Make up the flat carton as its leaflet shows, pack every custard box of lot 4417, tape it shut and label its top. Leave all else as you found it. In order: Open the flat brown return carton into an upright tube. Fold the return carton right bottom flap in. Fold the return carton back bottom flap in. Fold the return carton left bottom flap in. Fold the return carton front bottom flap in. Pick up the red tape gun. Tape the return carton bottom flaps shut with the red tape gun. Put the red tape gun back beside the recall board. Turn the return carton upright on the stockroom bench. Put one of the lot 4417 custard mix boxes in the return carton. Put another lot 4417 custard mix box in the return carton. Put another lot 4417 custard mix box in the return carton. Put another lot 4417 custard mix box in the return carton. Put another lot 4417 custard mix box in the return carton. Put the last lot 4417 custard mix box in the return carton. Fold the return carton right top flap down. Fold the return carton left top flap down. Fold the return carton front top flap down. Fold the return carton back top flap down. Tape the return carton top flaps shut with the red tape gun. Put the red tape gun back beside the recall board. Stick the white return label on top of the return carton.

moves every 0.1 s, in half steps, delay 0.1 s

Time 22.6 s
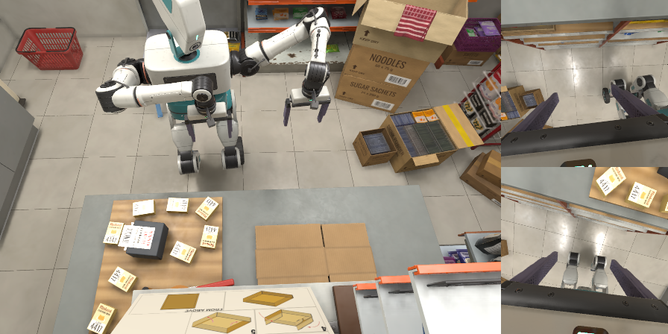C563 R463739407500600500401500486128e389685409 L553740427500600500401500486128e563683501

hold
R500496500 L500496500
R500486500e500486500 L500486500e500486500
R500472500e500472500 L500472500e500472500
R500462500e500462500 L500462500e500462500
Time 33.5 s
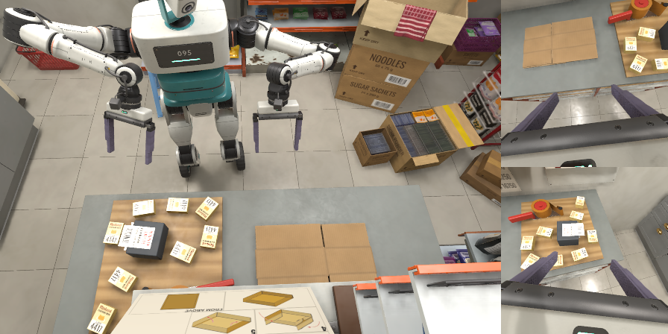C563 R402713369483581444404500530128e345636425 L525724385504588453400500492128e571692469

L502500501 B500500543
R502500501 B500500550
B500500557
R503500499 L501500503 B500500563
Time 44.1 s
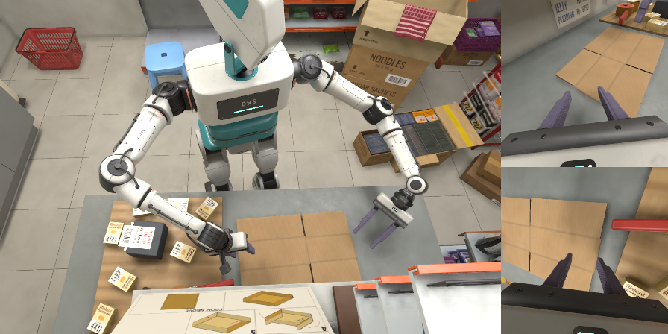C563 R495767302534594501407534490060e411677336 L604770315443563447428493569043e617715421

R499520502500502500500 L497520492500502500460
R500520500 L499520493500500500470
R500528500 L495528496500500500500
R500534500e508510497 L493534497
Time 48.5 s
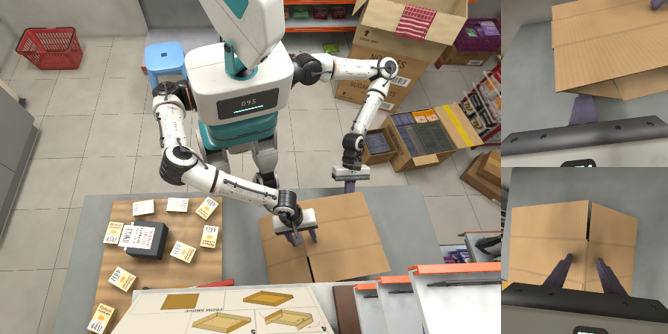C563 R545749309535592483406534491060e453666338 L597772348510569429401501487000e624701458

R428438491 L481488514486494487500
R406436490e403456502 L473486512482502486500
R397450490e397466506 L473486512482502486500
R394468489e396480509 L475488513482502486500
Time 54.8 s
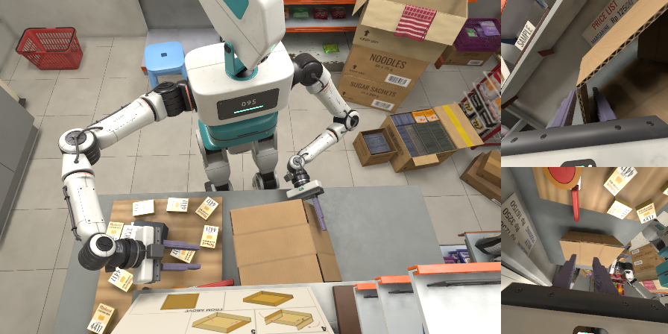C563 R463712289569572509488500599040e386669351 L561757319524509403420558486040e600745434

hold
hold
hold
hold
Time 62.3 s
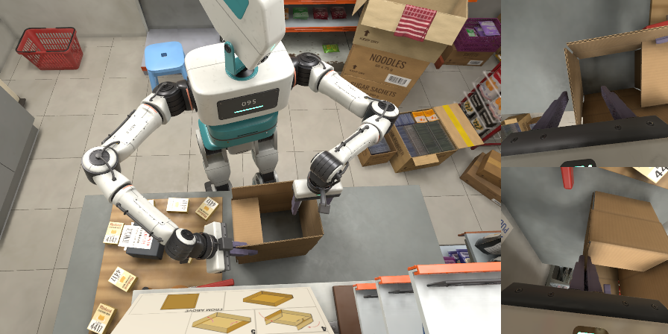C563 R504731298570571509487500599003e401674341 L543720332502599488401500487080e597673386

L433506495
R499506497501502503500 L437526490
L444542493
L452554495
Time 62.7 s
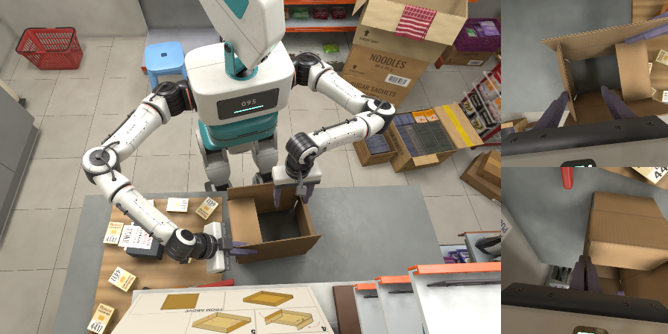C563 R504731298570571510486500599003e401674341 L528722333503599486401501487081e589673380

R499508497491502500500 L466558494
R499508497477502499500 L480558496
R501508498464504497500 L490550498
R504508500458504497500e463480525 L496538498
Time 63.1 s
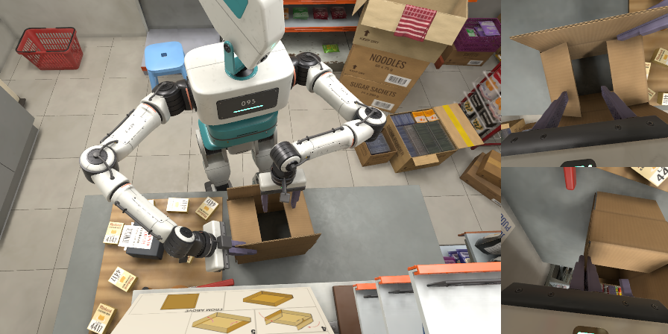C563 R503731298571571502486510598003e396673343 L523731332504599486401502487081e586678377

R500508500458504497500e468480523 L500492500e505490504
R498508499460504498500e476480520 L500440500
R503508497464496497500e484490513 L498408499497506503500
R511508496468484497500e495506502 L493404506492516508500
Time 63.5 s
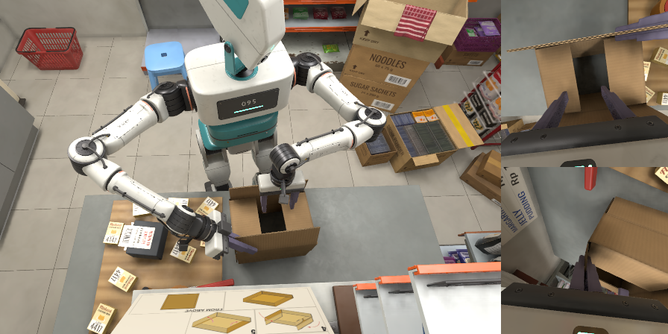C563 R504731298573566481488539591003e391670347 L523725332502599486401500488080e586672378

R520508494471474496500e499532493 L491414511484532511500
R527508492473468493500e504552486 L487432514477550512500
R529506493475466491500 L482454516472560514500
R530506496476464490500 L479474517470562513500
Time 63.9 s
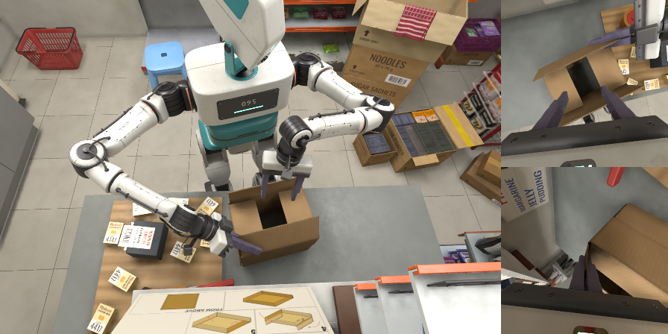C563 R509732297579559484474556578003e392679345 L520707335487596474402492518080e594670384

R532506496476464490500 L477490518472560510500
R533506499479464489500 L472498519473556508500e535548520
R534506502481464488500 L471508516473550506500e530550517
R533506504484464487500 L474518515474544504500e523546517
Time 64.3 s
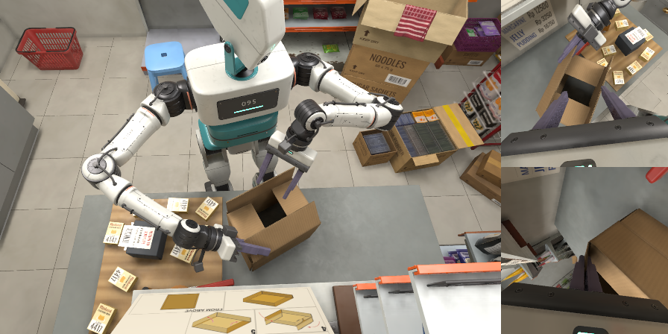C563 R516732298585552498459569560003e398690341 L514705339466587464420494560080e602679388

R533506505484464487500 L480532506481524503500e513542510
R532506507485466485500 L489546495493492501500e504524502
R527504507489470486500 L507544479500476500500e501516498
R523504508492476492500e543530490 L533530464500478500500e507514509
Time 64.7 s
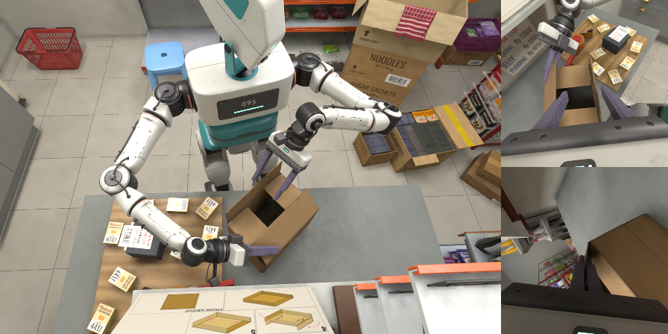C563 R523732299587546516452577542003e409697337 L511713340462582457426500567080e604686390

R515504505497484497500e533528495 L551526459500484500500
R506504507e516518498 L555530458
R499504508498492495500e504510500 L545530467
R496504505499492497500 L525520483
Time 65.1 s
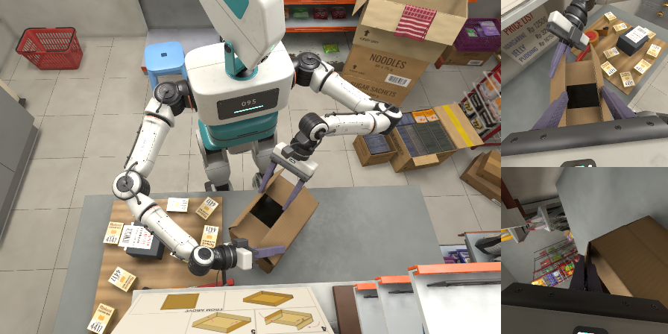C563 R526732300587545521450578537003e412700336 L520718332464581454420499560081e608690394

hold
hold
R494504504501492498519
hold
hold
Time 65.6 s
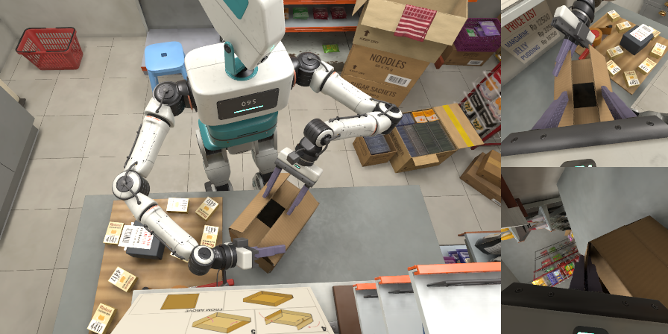C563 R526732300587544521451579537003e412700336 L521719331464581454420499560081e608690394

hold
hold
R497508503500494500500
R497506503 L508508497
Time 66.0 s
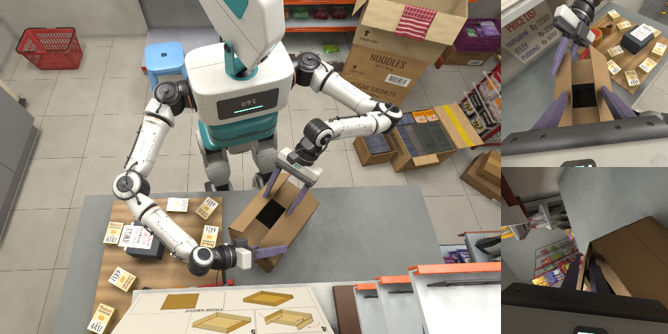C563 R526732300587544523451579536021e413700336 L521719331465581454420500560082e608690394

R497502503 L511516494501502498500
R495498502 L517524492501504498500
R484490506499500502500 L513522495
R468482508498502504500
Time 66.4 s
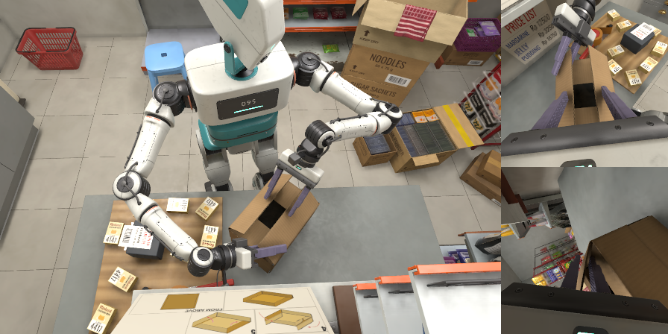C563 R525731301587544524451579535022e411699336 L523720330464581454421500562082e609692396

R447476492495508507500 L504512502503500497500
R435478470492512508500
R431480453490516509500 L504512500503500497497
R435486450485516509500e455470518 L504512500503500497496
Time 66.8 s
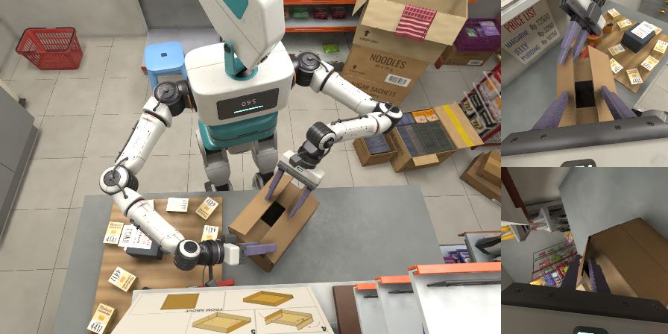C563 R514726297586548515450579535022e400695340 L523721330464581454421500562081e609692395

R438494471475498507500 L504512502503500499508
R441504494465478505500 L504514502
R450514505459468504500 L504526502500500500500
R458522506459464504500 L504542502497500501500
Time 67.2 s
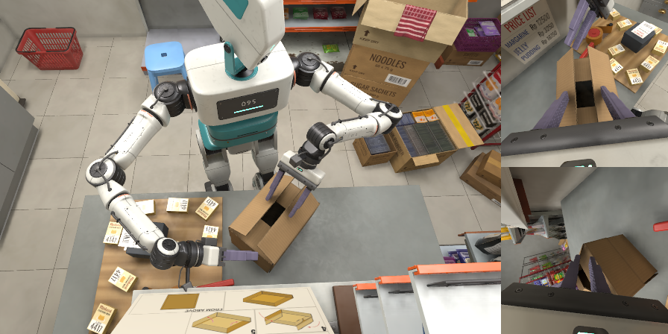C563 R500725293583555509445582515022e394693343 L523721329464580453421500562078e610693396

R463528504459464504500 L501550503497502503500
R465532500459466504500 L501546503496500505500
R466532498459468504500 L500542504498500504500
R468534497459466504500 L500538504501500503500
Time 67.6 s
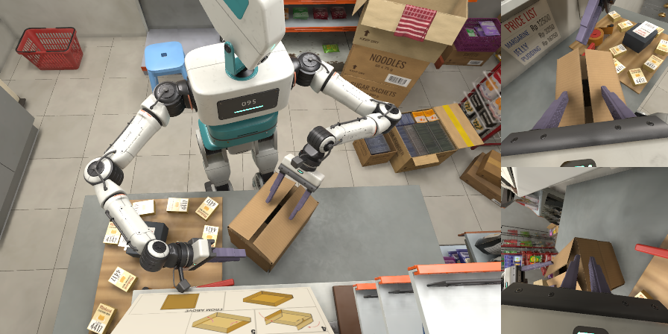C563 R492731294579561512444578474022e392695345 L524728329461576448421501561080e612698401

R470534494460466502500 L501536503
R469536491460466502500e493504506 L502534501
R470536489457466503500 L502528501
R472536488457466503500
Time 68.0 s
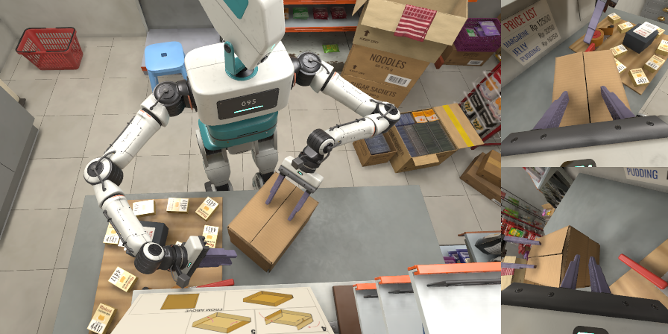C563 R485739293574566512454563437022e391697346 L523731330460575448421501562078e613700402

R473536486459466504500
R474534484459468504500
R475532483459468504500
R477534482459466504500
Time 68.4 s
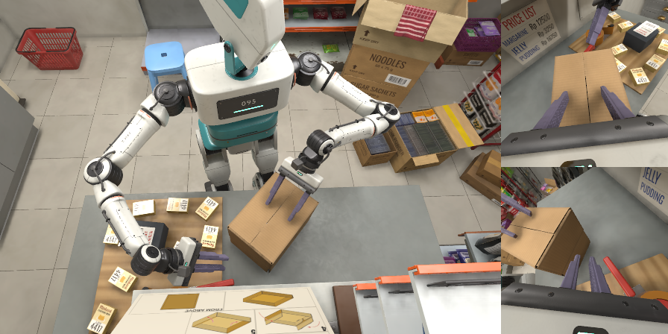C563 R479746290569572508472537411022e390699347 L523732330460575448421501562078e613700402

R479532478457466503500
R481532479457466503500
R482528477457468503500e495502502
R483528475459468504500
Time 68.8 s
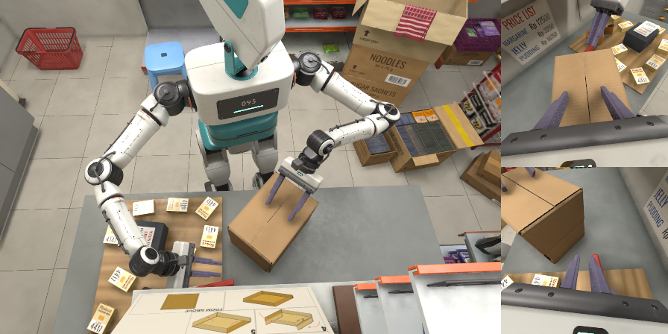C563 R474753286566575502496505400022e389701348 L523732330460575448421501562078e613700402

R483526473459466504500
R486526477462468503500
R491518485475482502500
R496506494
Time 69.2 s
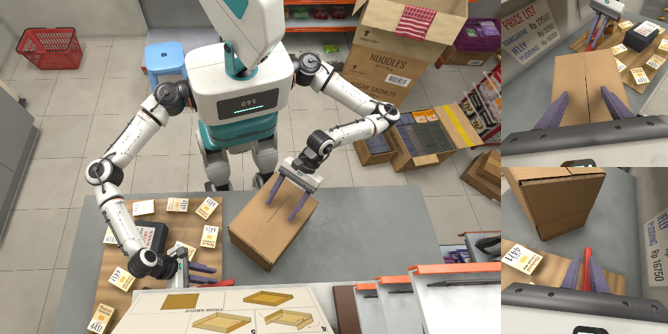C563 R471759281564576495520477405022e389703348 L523732330460575448421501562078e613700402

hold
hold
hold
R499504493500500500528
R497508486498500499500
